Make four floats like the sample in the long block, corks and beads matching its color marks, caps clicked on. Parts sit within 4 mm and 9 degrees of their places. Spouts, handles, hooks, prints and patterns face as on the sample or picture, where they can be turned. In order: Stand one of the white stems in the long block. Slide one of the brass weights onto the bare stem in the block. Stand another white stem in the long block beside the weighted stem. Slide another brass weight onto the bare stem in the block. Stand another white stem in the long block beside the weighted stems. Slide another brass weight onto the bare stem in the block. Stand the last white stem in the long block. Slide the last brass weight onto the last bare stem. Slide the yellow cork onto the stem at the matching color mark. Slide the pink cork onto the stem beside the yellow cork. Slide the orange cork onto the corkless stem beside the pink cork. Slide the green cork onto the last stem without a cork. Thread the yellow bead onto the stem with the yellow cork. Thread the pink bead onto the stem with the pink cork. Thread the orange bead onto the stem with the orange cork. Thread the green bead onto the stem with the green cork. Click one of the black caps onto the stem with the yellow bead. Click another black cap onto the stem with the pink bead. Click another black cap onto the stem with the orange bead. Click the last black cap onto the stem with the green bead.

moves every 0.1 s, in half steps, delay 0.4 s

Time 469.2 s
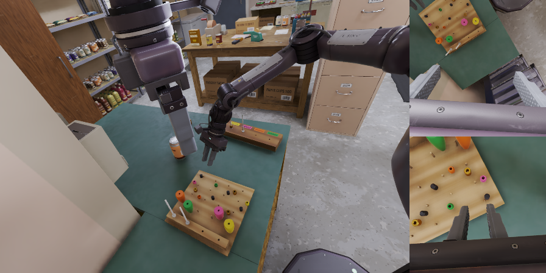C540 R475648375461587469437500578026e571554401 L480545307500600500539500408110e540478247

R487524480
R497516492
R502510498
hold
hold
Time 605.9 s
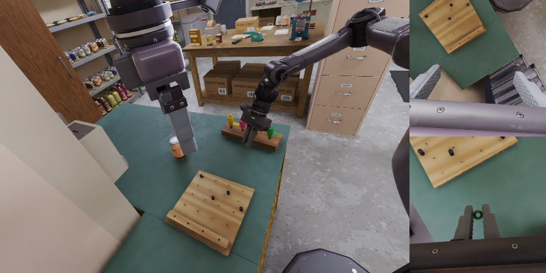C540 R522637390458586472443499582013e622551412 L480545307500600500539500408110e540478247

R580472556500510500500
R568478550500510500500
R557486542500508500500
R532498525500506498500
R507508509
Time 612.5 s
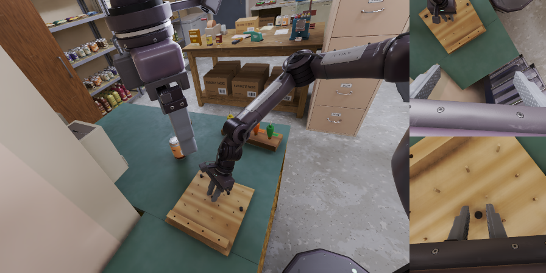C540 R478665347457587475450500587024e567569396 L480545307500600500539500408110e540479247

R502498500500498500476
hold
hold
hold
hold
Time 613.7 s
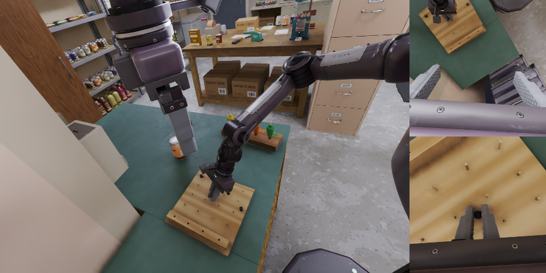C540 R478666347457587475450500586011e567570395 L480545307500600500539500408110e540479247

R536454590
R539460593
R539464593500500500500
R537466593
R537468593
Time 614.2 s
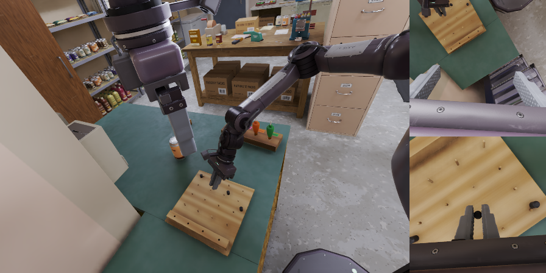C540 R481657357457587475450500586011e574564402 L480545306500600500539500408110e540479247

R535466596e541476514
R537466595e536474511
R539466593
R537466593
R537466593
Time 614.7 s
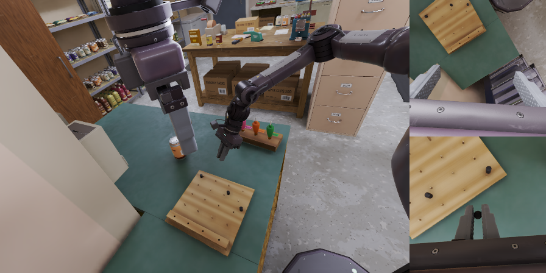C540 R491647384456586475450500586011e591556410 L480545307500600500539500408110e540479247

R537466593
R537466595
R539468593
R537468593
R532468586
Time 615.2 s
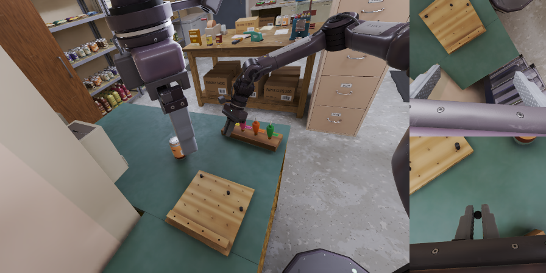C540 R501638411456586475450500586011e601551412 L480545307500600500539500408110e540479247

R528474577
R519482558
R509492535
R500498516
R499502504502502500500
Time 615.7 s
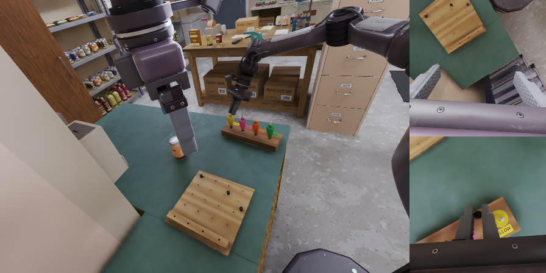C540 R511629438456586474450500586011e602548413 L480545307500600500539500408110e540479247

hold
R501498496
hold
hold
hold
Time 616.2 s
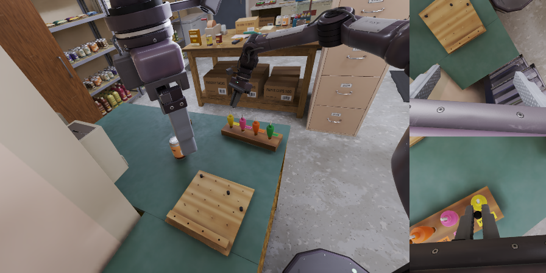C540 R513628448457587475450500587011e596547412 L480545307500600500539500408110e540479247

hold
R501498494
hold
R503498495
R503498495
hold
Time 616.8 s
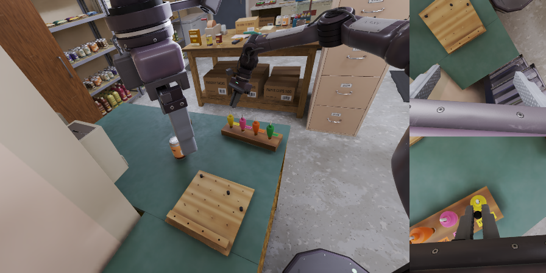C540 R513628448456587475450500587011e596547412 L480545307500600500539500408110e540479247

hold
R490498489
R479500483
R477502483
R484504488500500500500
R491506491
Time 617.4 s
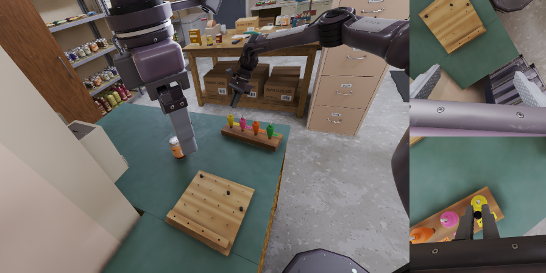C540 R513628448456587475450500587011e596547412 L480545307500600500539500408110e540479247

R499508494
R501508496
R503510495
R501512496
R501514496
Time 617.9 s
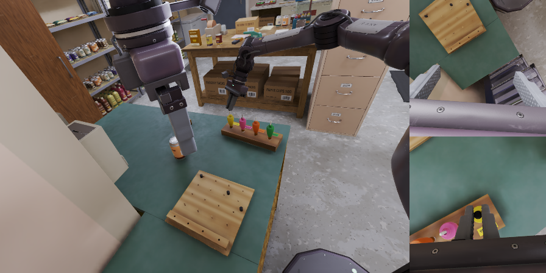C540 R508630445457587475450500587011e593548411 L480545307500600500539500408110e540479247

R501514496
R503518495
R505524495
R506530497
R506536499
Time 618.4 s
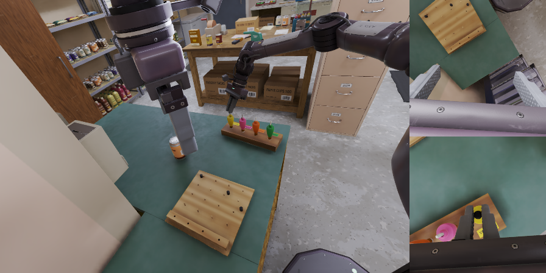C540 R507633445456586475450500587011e592550411 L480545307500600500539500408110e540478247

R506538499
hold
R508526497
R510516496
R510504496
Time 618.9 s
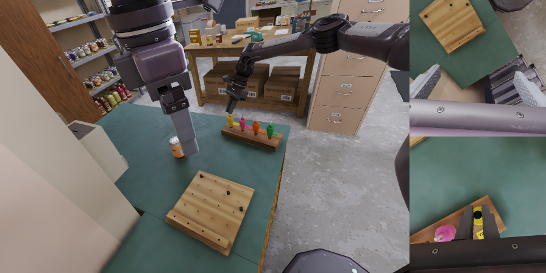C540 R507634445455586475450499587012e591551410 L481545306500600500539500408110e540479247

R506490497
R506478497
R505472495
R505474493
R503482495
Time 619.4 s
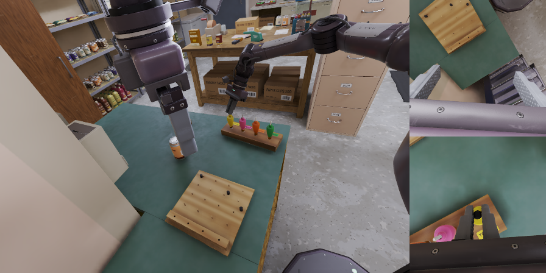C540 R507635445455586475450499587011e591551410 L480545307500600500539500408110e540479247

R504492497
hold
hold
hold
hold
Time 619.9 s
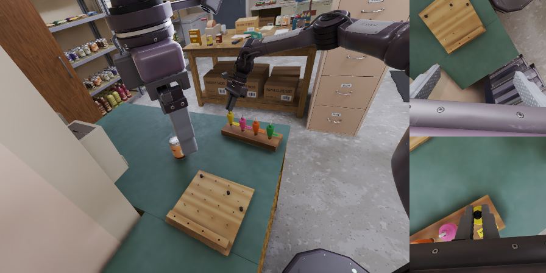C540 R508630445456586475450500587011e593548411 L481545306500600500539500408110e540478246

R503496495
hold
hold
hold
R503496495
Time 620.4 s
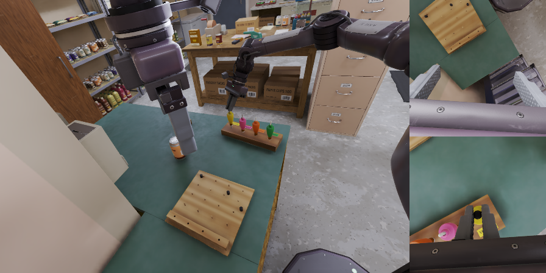C540 R507630445456586475450500587011e593548411 L480545307500600500539500408110e540478247

hold
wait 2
R504508497
R504516497
R503518495
R501514496500500500511
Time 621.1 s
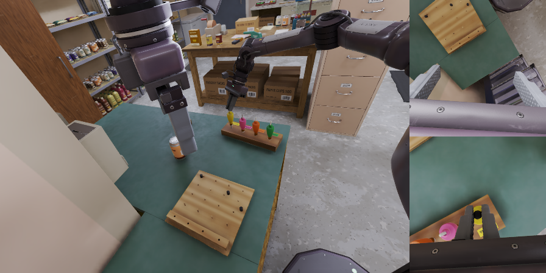C540 R508630445456586475450500587011e593548411 L480545307500600500539500408110e540479247

R501508496
R503502495
hold
hold
R501498496
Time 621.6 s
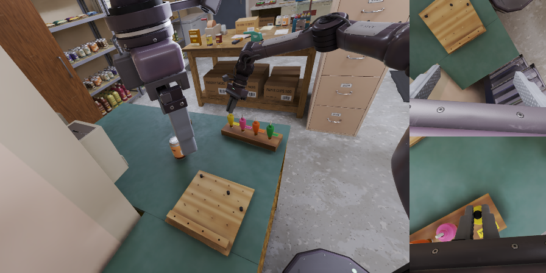C540 R508634445456586475450500587011e592550411 L480545307500600500539500408110e540479247

hold
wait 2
R501476496
R501456492
R500454476
R497466454500502500500
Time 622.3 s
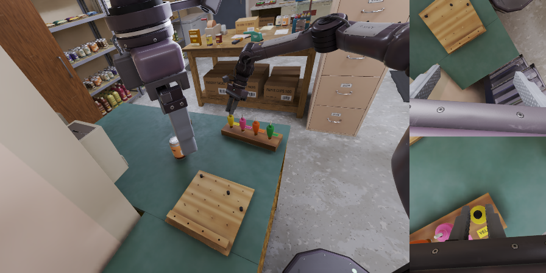C540 R508634445456586475450500587022e592550411 L480545307500600500539500408110e540479247

R493488426500504500500
R488508407500506500500e535502507
R484522397500506500500
R484530395500504500500
R486534397500504500500
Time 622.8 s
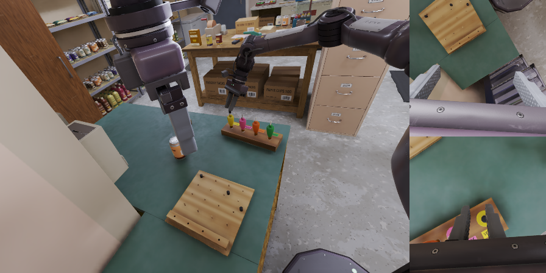C540 R507626440456586475451500587022e597547412 L480545307500600500539500408110e540478247

R486532397500506500500
R486532397500506500500
R486532397500504500500
R486532397500504500500
R484532397500506502500
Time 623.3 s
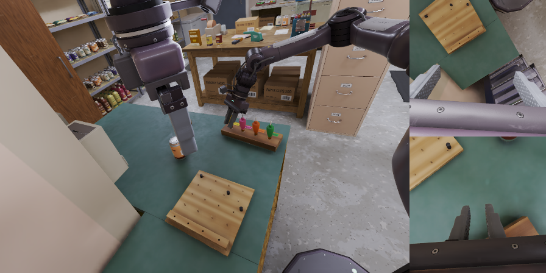C540 R503633414455587478455500589022e605549413 L480545307500600500539500408110e540478247

R484534397500506502500e458518492
R486534397500506500500e450516490
R486532399
R486536399500504500500
R488540409500506500500
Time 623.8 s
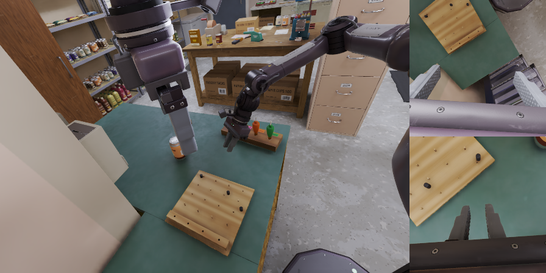C540 R499642386454587480460500592022e600554412 L480545307500600500539500408110e540478247

R490542423500504500500
R494536448
R498528472
R500518488
R501510496
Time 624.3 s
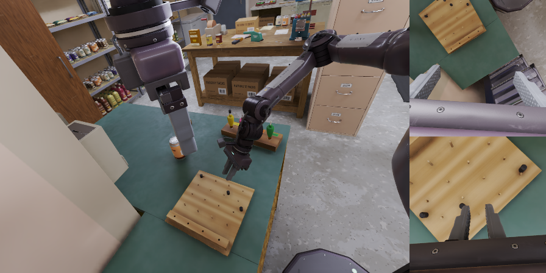C540 R495653358453587483465500594022e585561407 L480545307500600500539500408110e540478247

R502504500500502500500
hold
hold
hold
hold
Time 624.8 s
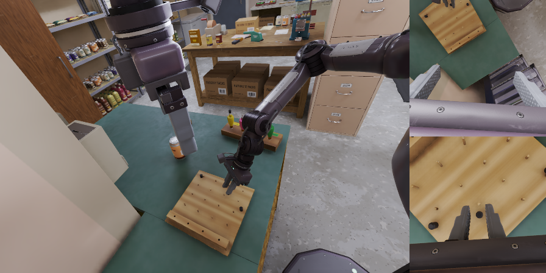C540 R493660351453587483465500594022e580566404 L480545307500600500539500408110e540478247

hold
R500500500
hold
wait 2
R502508498
R502518498
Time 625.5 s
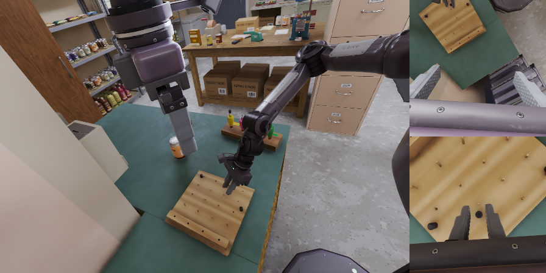C540 R493660351453587483466500594022e580566404 L480545307500600500539500408110e540478247

R502522498
R502518498
R502512498
R502506498
R502502498
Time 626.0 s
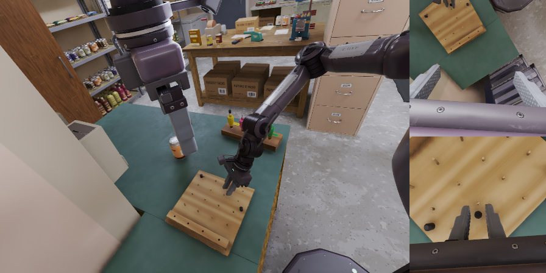C540 R493663351453587483466500594022e580567404 L480545307500600500539500408110e540478247

hold
hold
R502498498500500500478
hold
hold
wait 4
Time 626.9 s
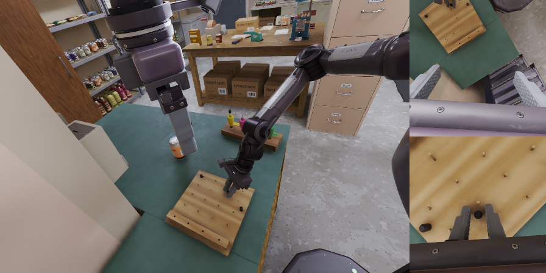C540 R493666351453587483466500594022e579569403 L480545307500600500539500408110e540478247

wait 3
R502480500
R503460506
R512440524500498500500
R523432543500496500500e541454528
R528434562500496500500
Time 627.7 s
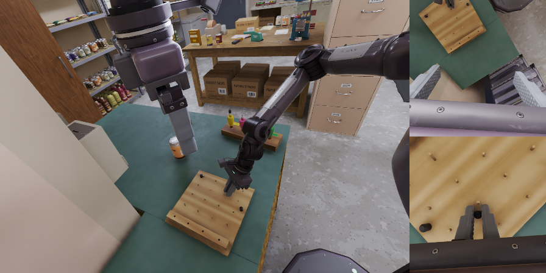C540 R493666351453587483466500594011e579569403 L480545307500600500539500408110e540478247

R534446576500496500500
R537458583500494500500
R538466585500494500500
R536470586500494500500
R538472585
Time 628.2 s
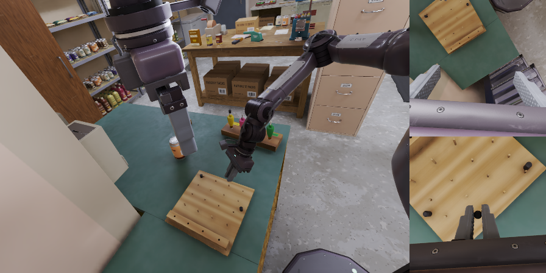C540 R497651361453587482464500593011e589559409 L480545307500600500539500408110e540479247

R538472587500496500500
R538472587500494500500
R538472587502494500500
R538472587502494500500
R538472585500496500500
